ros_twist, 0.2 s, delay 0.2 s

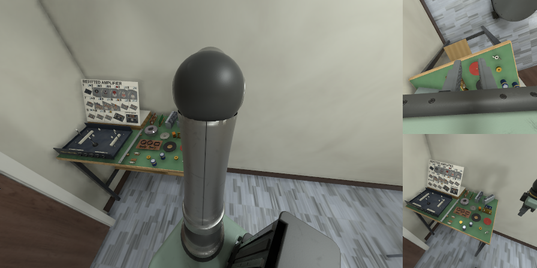R 266 -355 264, -2 0 -100, -23 97 0, 26. Camera -18 85 688, 43 -57 -70, -80 -60 0

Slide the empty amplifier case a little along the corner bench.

twist: {linear: {x: 0.129, y: 0.029, z: -0.036}, angular: {x: -0.01, y: 0.02, z: -0.68}}
gripper: {position: 0.026}
